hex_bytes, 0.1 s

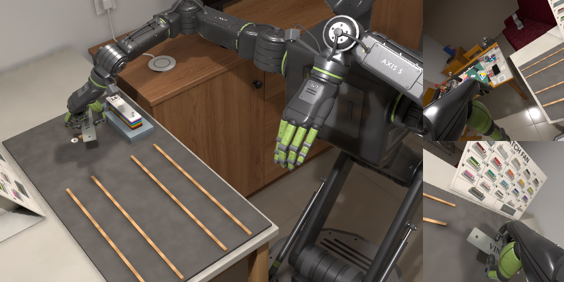R -407 1023 1265, 0 100 1, -97 0 -26, 19, tips 17 23 107, 17 69 108, 6 45 63, -10 43 56, -22 42 51. L 126 755 856, 0 100 0, 68 0 74, 96, tips 15 12 123, 21 -106 124, 4 -106 125, -13 -107 122, -28 -104 102. Base. Camera 1945, -4 65 76, 100 6 0

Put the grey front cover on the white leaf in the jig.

7797067D480280374FF648008008008008008008008008008008008008008008007FF8057FF800800800000800800800800800800800800800800800800800800800800800800
